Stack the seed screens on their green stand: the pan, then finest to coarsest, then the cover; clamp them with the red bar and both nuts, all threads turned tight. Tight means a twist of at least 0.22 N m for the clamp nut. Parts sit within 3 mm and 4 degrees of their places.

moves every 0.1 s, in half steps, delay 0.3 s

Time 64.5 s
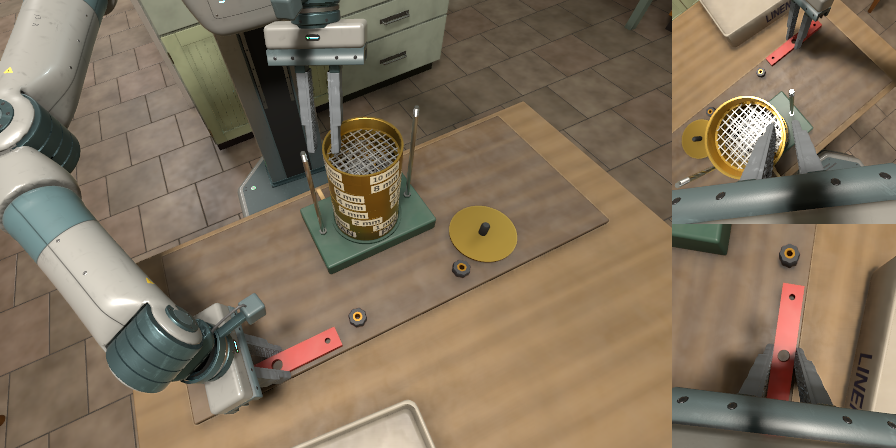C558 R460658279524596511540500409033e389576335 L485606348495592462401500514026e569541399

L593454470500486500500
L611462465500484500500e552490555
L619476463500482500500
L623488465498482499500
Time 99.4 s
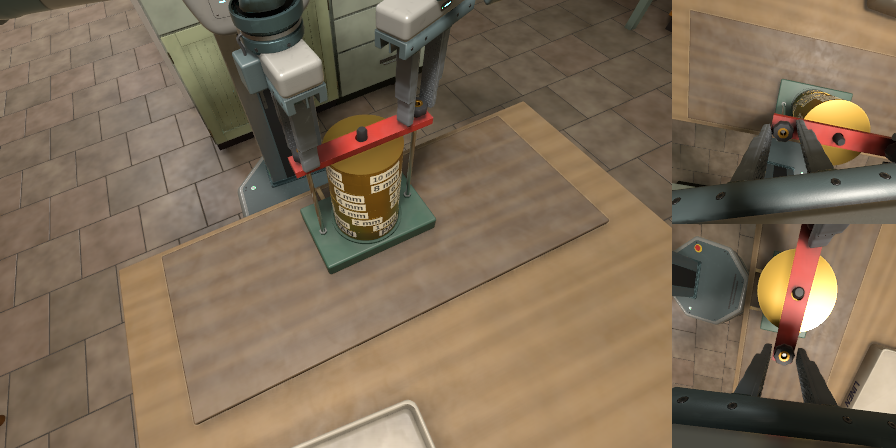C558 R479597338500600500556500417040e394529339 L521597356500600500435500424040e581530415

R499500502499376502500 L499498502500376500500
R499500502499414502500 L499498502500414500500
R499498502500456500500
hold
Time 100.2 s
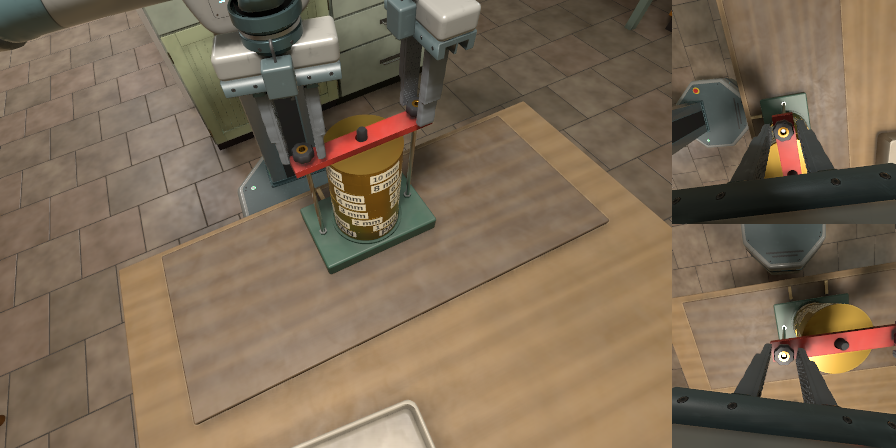C558 R478597338500600500599500512040e394535337 L521597356500600500538500408040e580524417

R499498504500514500500 L501498503500514500500
R499498504500552500495e505490503 L501498503500552500495
R501498503500592500500 L499500502500592500500e502516494
R499498502500618500495 L499500502500618500495
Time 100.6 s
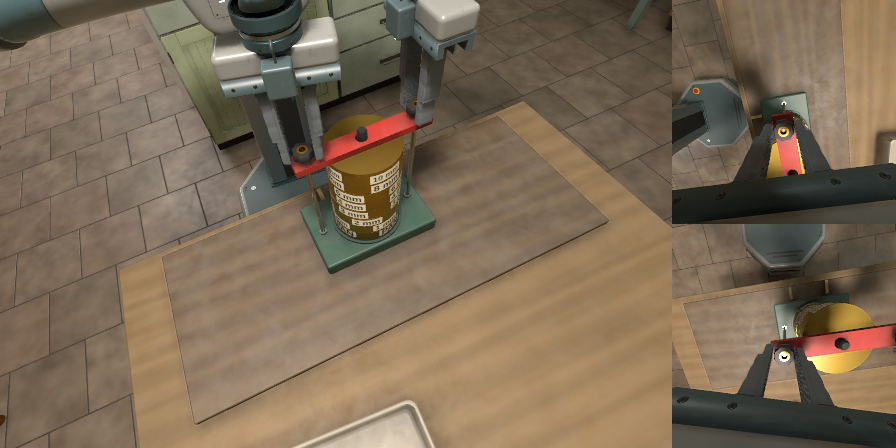C558 R478597338500600500599500511035e394535337 L520597356500600500537500407035e580524417

R499498502498628499500 L500500500500628500500
R498498503498630499495 L500500500500630500495
R498498503498630499500e500476507 L500500500500632500500
R498498503498630499500 L500500500500632500500
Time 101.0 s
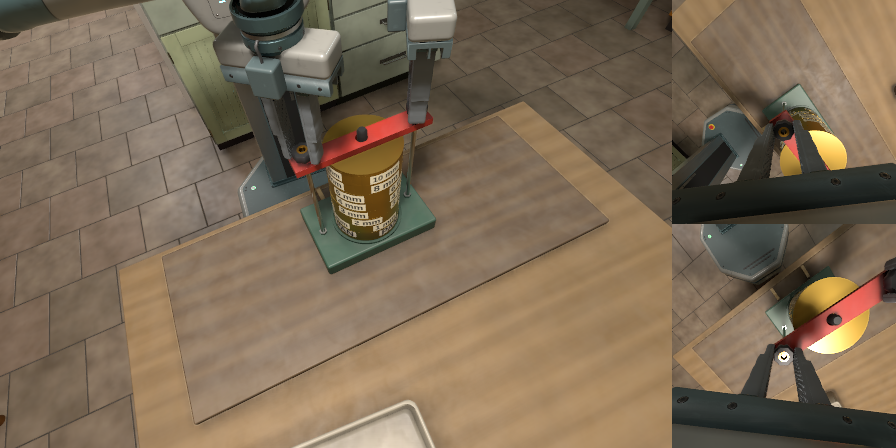C558 R479597338499600500590501457030e394533338 L520597356500600501483501401030e580526416

R498498503498632499500 L498500499500630500500e503520495
R498498503498632499500 L498500499500630500500
R498498503498630499500 L498500499500630500500
R498498503498630499500e505470510 L498500499500632500500
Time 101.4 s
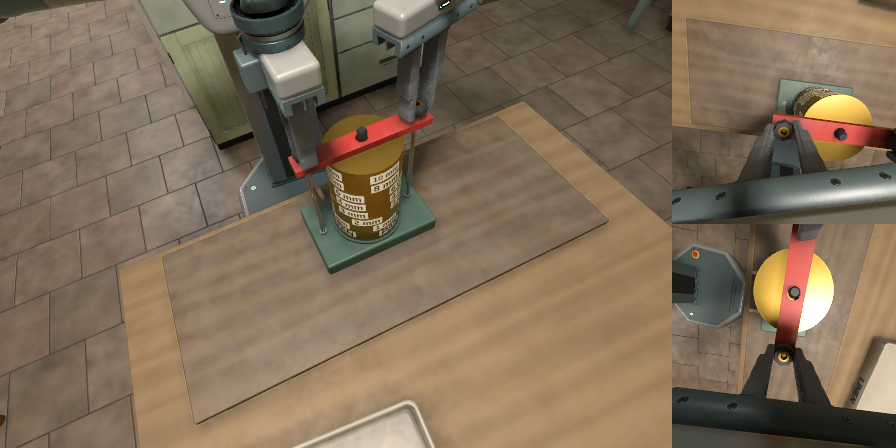C558 R479597338499600500532500405030e394529339 L521597357500600500417501444030e581531415

R498498503498630499500 L498500499500632500500
R498498503497632501500 L497500498500630500500
R497498505497630501500 L497498498500630500500
R497498505497630501500 L497498498500630500500e498518492
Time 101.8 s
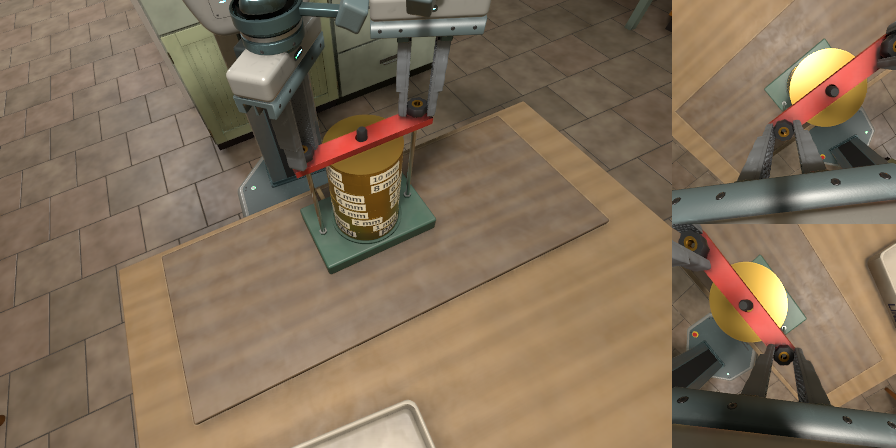C558 R479597338500600501453500412030e394524340 L521597357500600500402500521030e582534415

R497498505497630501500 L496500499500632500500
R497498505497632501500e512462518 L496500499500632500500
R498498506499630502500 L496500499500632500500
R498498506500630500500 L496500499500630500500
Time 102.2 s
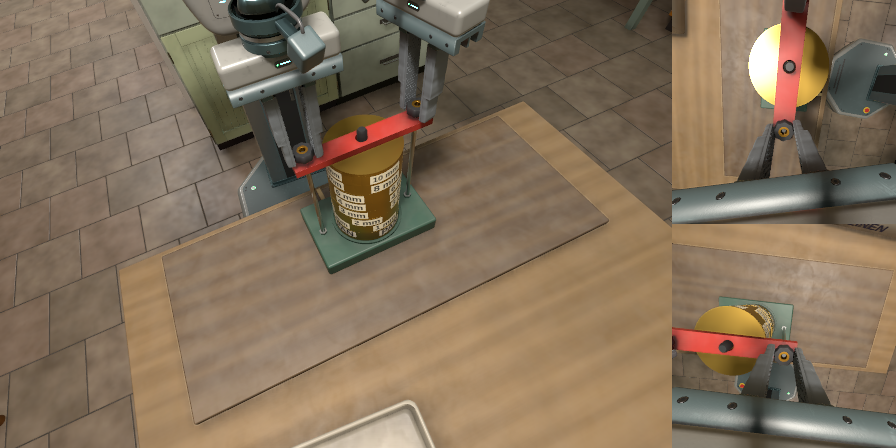C558 R479597338500600500404500473030e394519342 L521597357500600500448500585030e583538414

R499498504500630500500e517462521 L496500499500630500500e497518491
R499498504500630500500 L494500501500630500500
R499498504500624500500 L494500501500624500500
R499498504500586500500 L494500501501588498500
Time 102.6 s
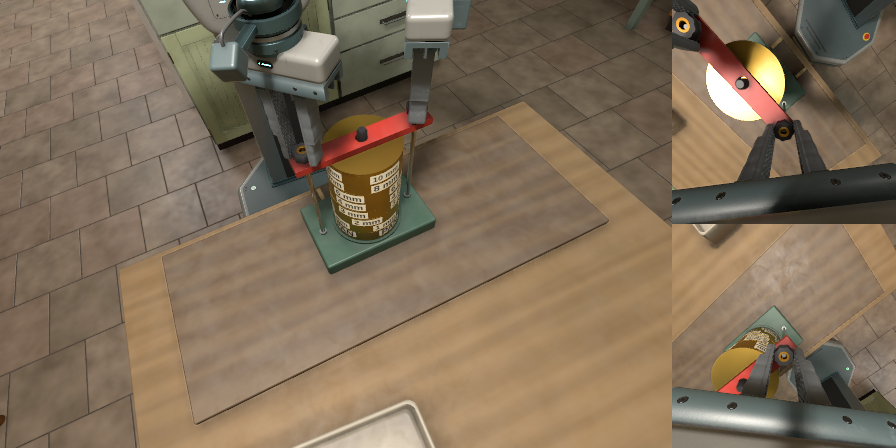C558 R478597338500600500414500551030e395512345 L521597356500600500525500597030e583541413

R499498504500544500500
hold
hold
L496498502
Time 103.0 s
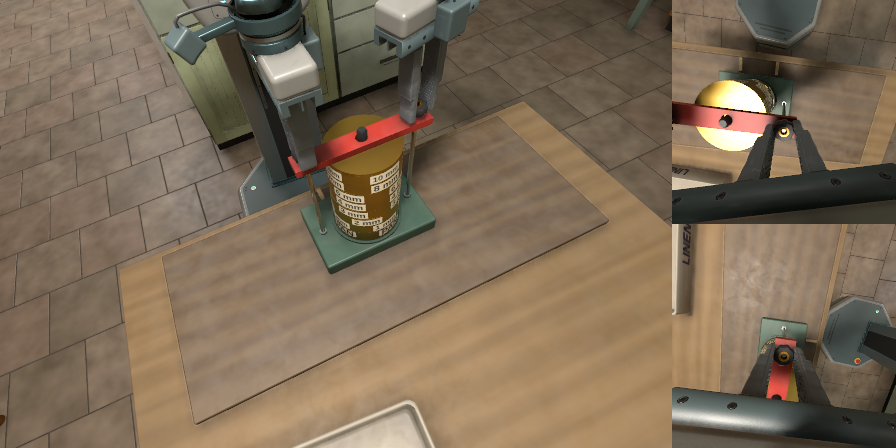C558 R478597338500600500463500593030e397505349 L521597356500600500579500561030e583544413

R499498504500492500510 L496498502500492500510
R499498504500454500500 L496498502500454500500
R499498502500410500500 L496498502501412498500e497488498
R497500501500380500500 L497498501501382498500
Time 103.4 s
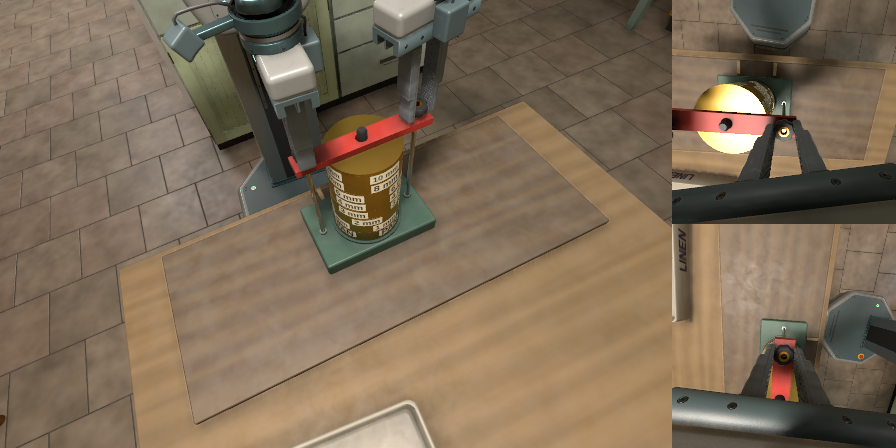C558 R478597338500600500466500594033e398504350 L521597356500600500581500559030e583544412

R497500501500370500500 L497498501500370500500
R497500501500368500500 L499500502500368500500e499482504
R499498502500368500500 L499498502500368500500
R499496502500368500500 L499498502500368500500
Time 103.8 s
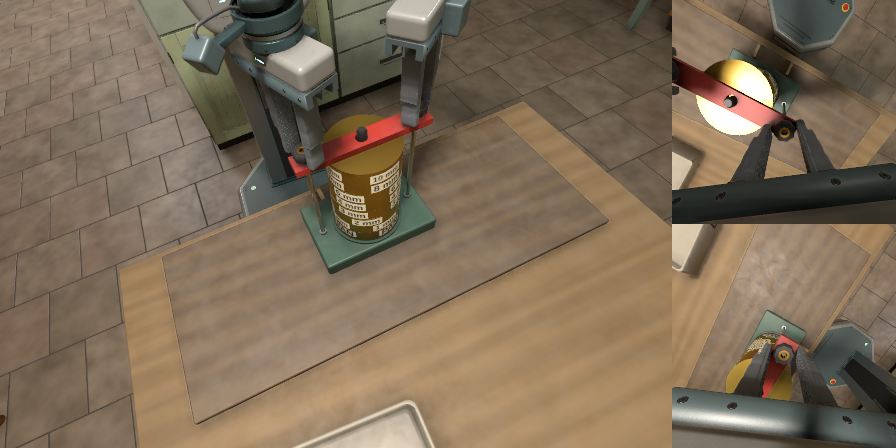C558 R479597338499600500422500563040e397508347 L521597356501600500540500592040e582542412

R498498503500370500500e498534484 L498498503498368499500
R498498503500370500500 L498498503498368499500
R499500502500368500500 L498498503498370499500
R499498502500368500500 L499498502500368500500
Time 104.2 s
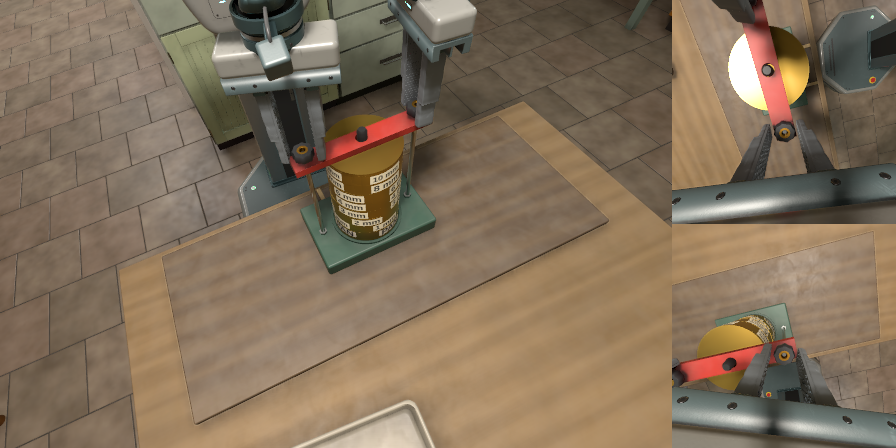C558 R479597338499600500401499487040e395516343 L521597356500600501461500592040e582539413

R497498501500368500500 L497498501500368500500e496480502
R499498502500368500500 L497498501500368500500
R496498502500368500500e504530491 L499498502498368499500
R498500503502368501500 L499496502498368499500
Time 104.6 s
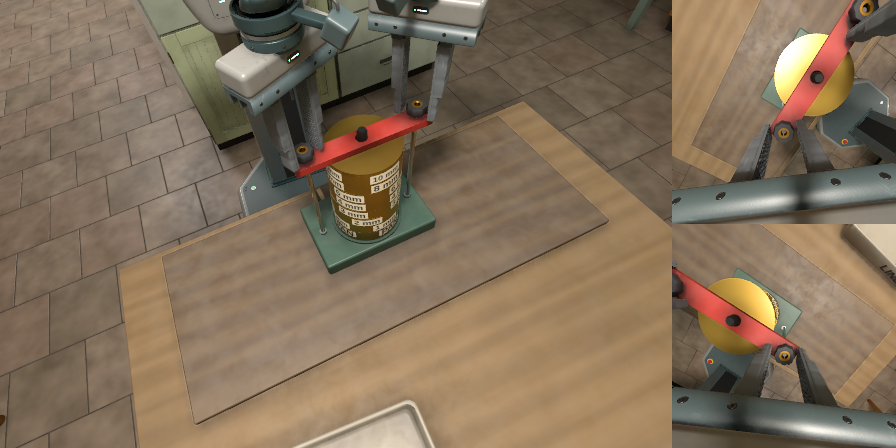C558 R479597338500600500441500419040e394522341 L521597356500600501406500534040e582536414

R499498502499368502500 L498498503498368499500
R499500502500370500500 L497498501500370500500e494480501
R499498502500370500500 L499498502500370500500
R497498501502368501500 L499498502500368500500
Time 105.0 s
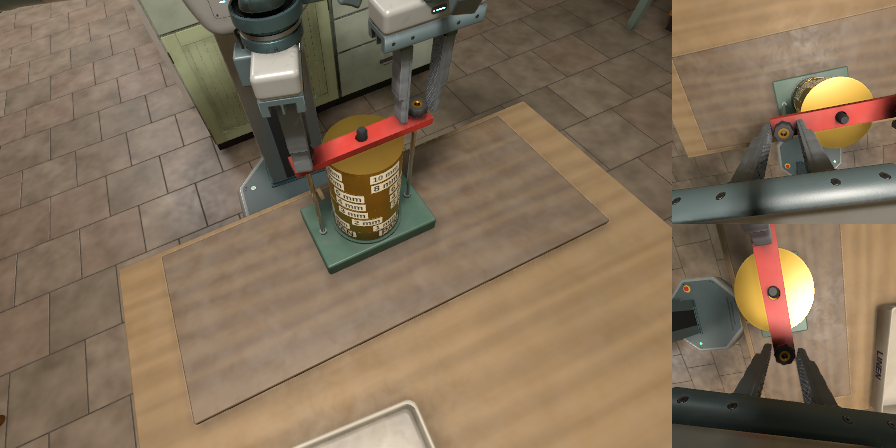C558 R478597338500600500519500402040e394527339 L521597356500600500411500455040e582532415

R496498502501368503500e506524494 L498498503498368499500
R498498503500368500500 L498498503500368500500
R499498502500376500500 L499498502500376500500e490476501
R499500502500414500500 L499496502500414500500
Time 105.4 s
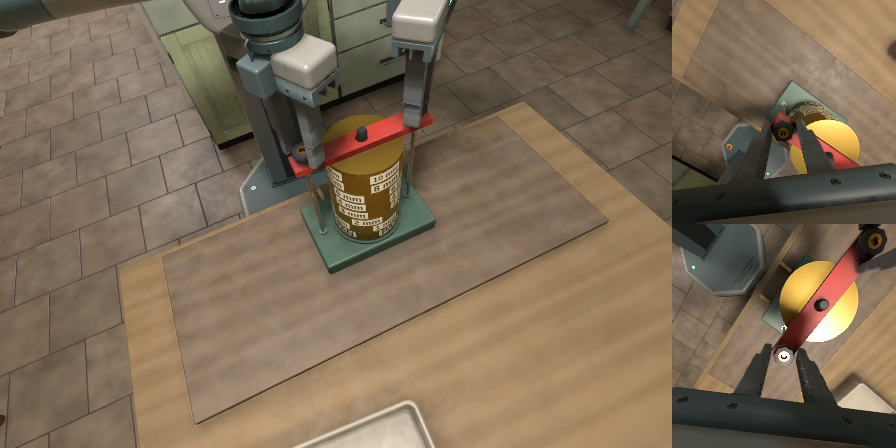C558 R479597338500600500584500446040e394532338 L521597356500600500471500404040e581528416

R499498502500456500500 L497498501500456500500
hold
hold
hold
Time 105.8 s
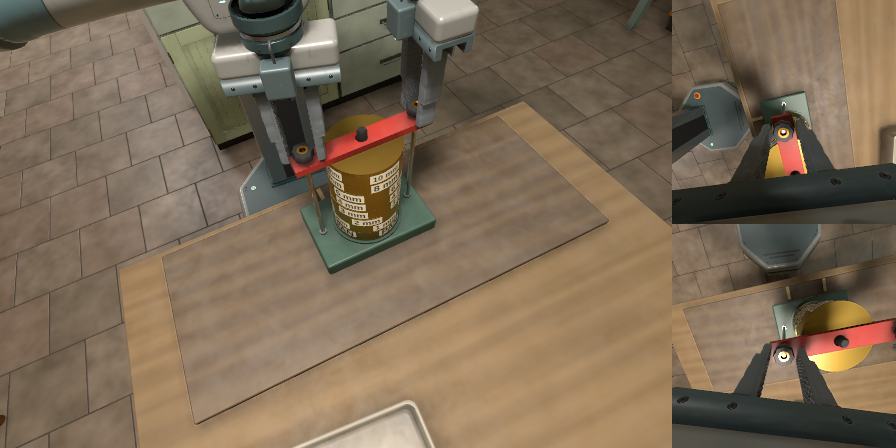C558 R479597338500600500600500509040e394536337 L521597356500600500536500407040e580524417

R497500501500504500495 L498498503500504500495
R497500501500516500500 L498498503500516500500
R497498501500552500495 L498498503500552500495
R496498502500592500500e502482504 L499498502500592500500
R496498502500618500495 L499498502500618500495
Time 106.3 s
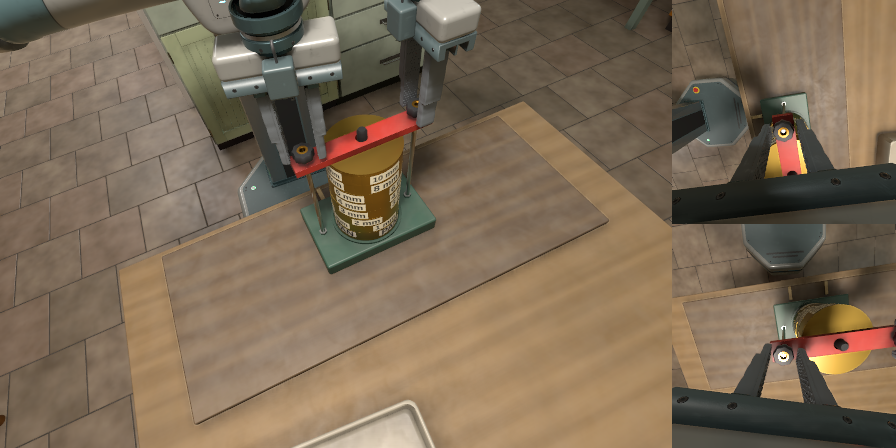C558 R479597338500600500599500512035e394536337 L521597356500600500538500408035e580524417

R496498502498628499500 L499498502498628499500
R496498502498630499495 L497498501500630500495
R496498502500632500500e503476507 L497498501500630500500e502520494
R496498502498632499500 L497498501500630500500
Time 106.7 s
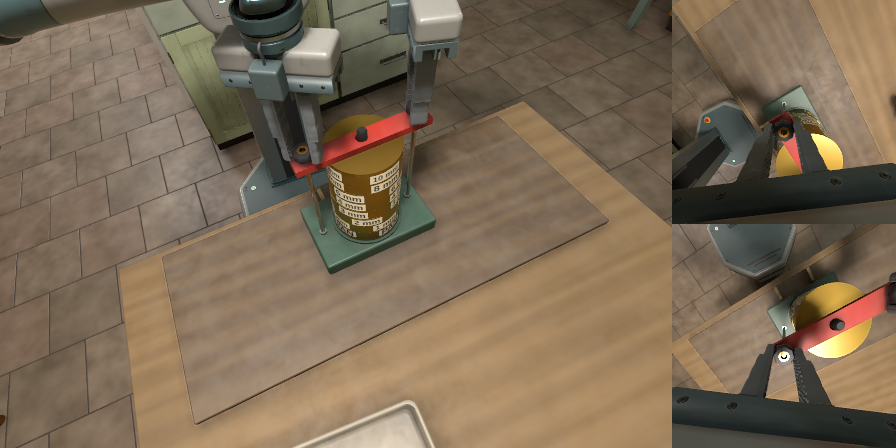C558 R479597338500600500594500467031e394533337 L521597356500600500493500400031e581527416

R496498502498630499500 L497498501500632500500
R496498502498630499500 L497498501500632500500
R498498503498630499500 L497498501500632500500
R498498503497632501500e505470510 L497498501500630500500
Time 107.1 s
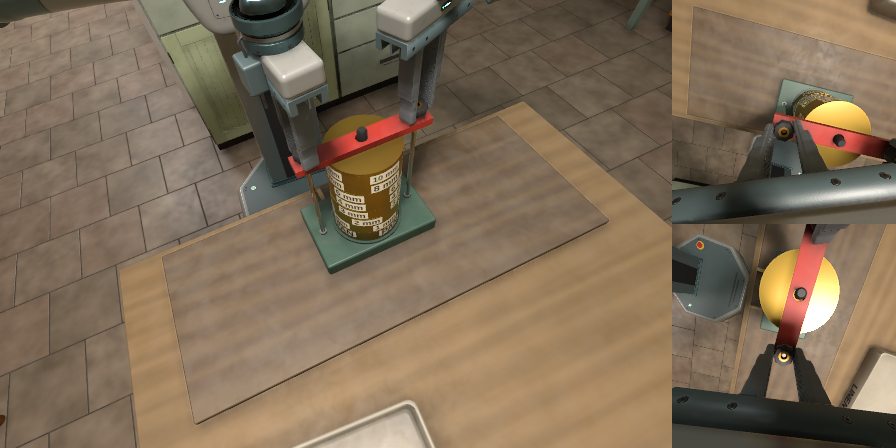C558 R479597338500600500541500409031e394529339 L521597357500600500423501436031e581530415

R498498503497632501500 L497498501500630500500
R498498503497630501500 L497498501500630500500e498518492
R496498502497630501500 L496498499500632500500
R496498502497630501500 L496496499500632500500
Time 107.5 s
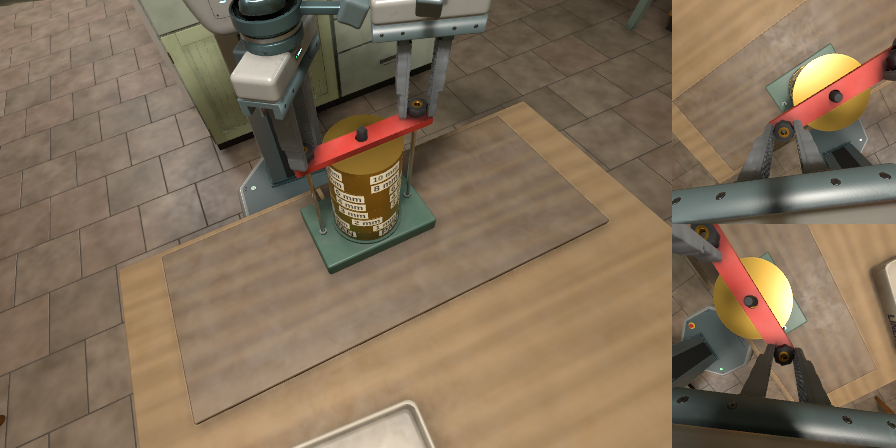C558 R479597338500600500462500407031e394525340 L521597357500600500401500511031e582535415

R498498503497632501500e511464517 L496496499500632500500
R498498503497632501500 L496496499500632500500
R498498503497630501500 L496496499500630500500e495516490
R498498503499630502500 L494496501500630500500
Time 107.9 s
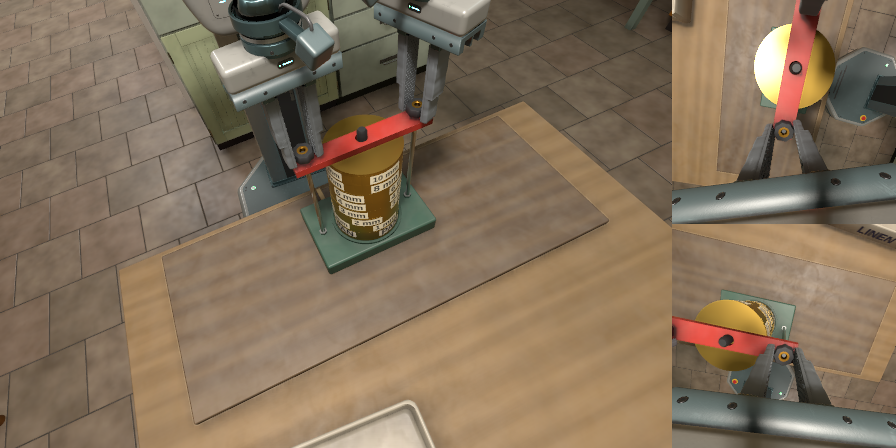C558 R479597338500600500407500463031e394519342 L521598357500600500440500580031e583538414

R498498503499630502500 L494496501500630500500
R498498503499630502500 L494496501501632498500
R498498503499624502500e521462523 L494496501501624498500e494512491
R498498503499586502500 L496496502501588498500
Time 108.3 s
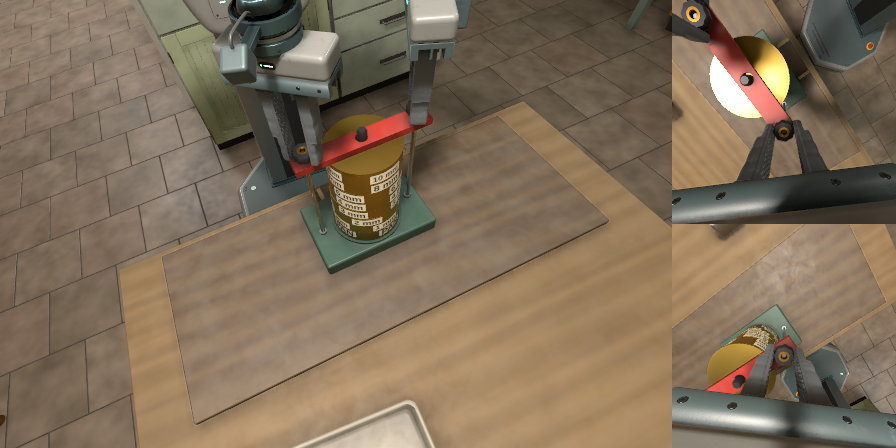C558 R478597338500600500409500542031e395513345 L521598356500600500516500599031e583541413

R498498503499544502500
L496496502
hold
hold
